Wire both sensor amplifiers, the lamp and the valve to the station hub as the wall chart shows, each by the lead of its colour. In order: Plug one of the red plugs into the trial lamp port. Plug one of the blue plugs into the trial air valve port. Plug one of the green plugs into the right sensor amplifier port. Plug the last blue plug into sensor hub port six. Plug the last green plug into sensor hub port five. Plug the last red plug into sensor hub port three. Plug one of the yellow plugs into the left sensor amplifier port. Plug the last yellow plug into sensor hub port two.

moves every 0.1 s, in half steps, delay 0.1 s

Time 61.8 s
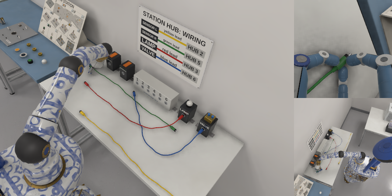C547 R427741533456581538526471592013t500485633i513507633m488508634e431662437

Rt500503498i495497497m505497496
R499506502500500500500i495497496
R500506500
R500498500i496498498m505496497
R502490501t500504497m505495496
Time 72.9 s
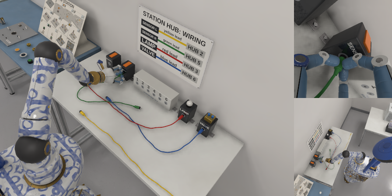C547 R476731508566539564575454452008t500485632i506504629m489508633e416639427

R496500495t500505497i496498497m506496495
Rt500499499i500500501m499500499
Rt500498499i501501500
Rt500497499i502501500m497501499
Rt500497500i503502500m497501500
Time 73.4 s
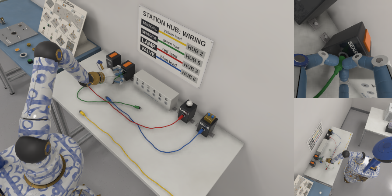C547 R475731508566539564575454452010t500483632i507504629m489509633e416638427

Rt500497500i503502500m496501500
Rt500499500i504502500
Rt500501500i506503502
Rt500502501i505503503
Ri504503503m499500500
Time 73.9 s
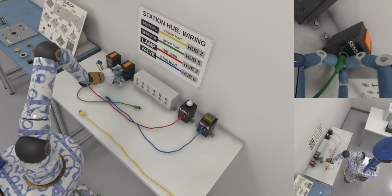C547 R475731508566539564575454452018t500481632i512507630m485510632e416638427

R500496497i503502502
R496492495
R491480489499500502500
R486470482498500503500t500497500i503501500m498501500
R484464471497504505500t500495500i504502500m496502500
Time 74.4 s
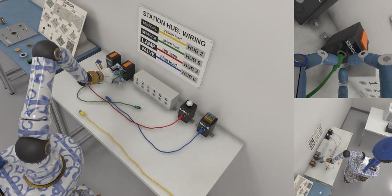C547 R474729506565540564575454452020t500482633i516509632m484510633e415636426

R485464462495508504500
R494470457495516504500
R505482452495524507500
R518496447495532507500
R528504444495536507500
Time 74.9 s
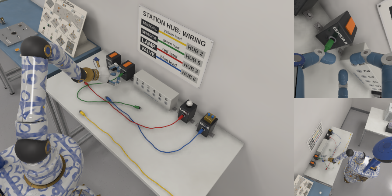C547 R472722495571545554570456444029t500477633i519511632m480511633e411627418

R532506444495538507500
R534504446496540509500
R534504446495540511500
R534502446496540512500
R534504446495538514500
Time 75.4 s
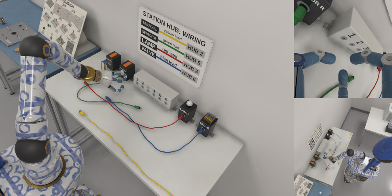C547 R481723480581553526552458425029t500477633i519511632m480512633e411626417

R534504448496536517500
R535508451496534519500
R533512454499532522500
R530516455500530524500
R529518457501530526500
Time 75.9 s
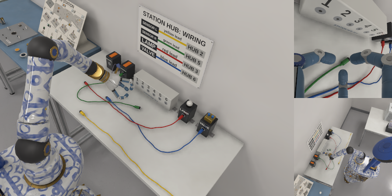C547 R489726466575566501533464413029t500477633i519511632m480512633e418625415

R529520459503528524500
R528524464502524521500
R525526469502518518500
R521526478502512514500
R515520486503506507500
